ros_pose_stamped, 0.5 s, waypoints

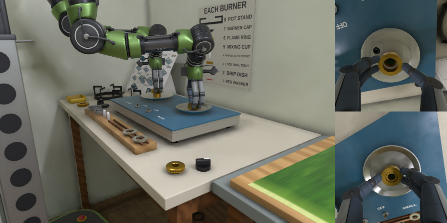R 422 -395 908, 0 0 -100, -51 -86 0, 38, tips 0 -28 145, 12 27 146, -12 27 146. L 471 -128 926, 0 0 -100, 51 86 0, 47, tips 0 32 145, 12 -32 146, -12 -32 147. Base. Camera -264 -991 1131, 65 71 -27, 73 -69 -3
right_pose: {position: {x: 0.4218, y: -0.3954, z: 0.9082}, orientation: {x: -0.965, y: 0.262, z: 0.000, w: 0.001}}
right_gripper: {position: 0.0381}
right_thumb: {thumb_x: 0.0000, thumb_y: -0.0281, thumb_z: 0.1455}
right_index: {index_x: 0.0115, index_y: 0.0267, index_z: 0.1462}
right_middle: {middle_x: -0.0115, middle_y: 0.0274, middle_z: 0.1465}
left_pose: {position: {x: 0.4713, y: -0.1284, z: 0.9260}, orientation: {x: 0.264, y: 0.965, z: -0.002, w: 0.001}}
left_gripper: {position: 0.0467}
left_thumb: {thumb_x: 0.0000, thumb_y: 0.0317, thumb_z: 0.1449}
left_index: {index_x: 0.0115, index_y: -0.0318, index_z: 0.1464}
left_middle: {middle_x: -0.0115, middle_y: -0.0324, middle_z: 0.1467}
base: {forward: 0.0000, left: 0.0000, turn_left: 0.000}

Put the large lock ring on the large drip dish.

right_pose: {position: {x: 0.4223, y: -0.3956, z: 0.9077}, orientation: {x: -0.965, y: 0.262, z: -0.001, w: 0.000}}
right_gripper: {position: 0.0235}
right_thumb: {thumb_x: 0.0000, thumb_y: -0.0160, thumb_z: 0.1427}
right_index: {index_x: 0.0115, index_y: 0.0177, index_z: 0.1439}
right_middle: {middle_x: -0.0115, middle_y: 0.0155, middle_z: 0.1435}
left_pose: {position: {x: 0.4716, y: -0.1281, z: 0.9113}, orientation: {x: 0.264, y: 0.965, z: -0.002, w: 0.001}}
left_gripper: {position: 0.0318}
left_thumb: {thumb_x: 0.0000, thumb_y: 0.0201, thumb_z: 0.1425}
left_index: {index_x: 0.0115, index_y: -0.0210, index_z: 0.1444}
left_middle: {middle_x: -0.0115, middle_y: -0.0207, middle_z: 0.1446}
base: {forward: 0.0000, left: 0.0001, turn_left: 0.000}
